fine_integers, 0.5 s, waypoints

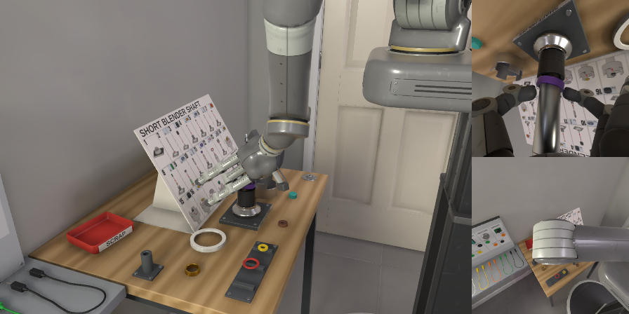R 443 25 885, 50 -41 -76, 61 80 -3, 42, tips 0 -35 157, 30 125 156, 0 31 160, -30 125 157. Base. Camera 139 885 1326, 33 -87 -38, -94 -35 -1
44299,2513,88535,7770,23420,-3208,4204,0,-3464,15721,3034,12532,15645,0,3070,16001,-3034,12506,15670,0,0,0

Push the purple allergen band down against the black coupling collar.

44301,2485,88544,7768,23421,-3221,2390,0,-2619,15552,3034,11997,16129,0,1708,15541,-3034,12006,16120,21,0,-4
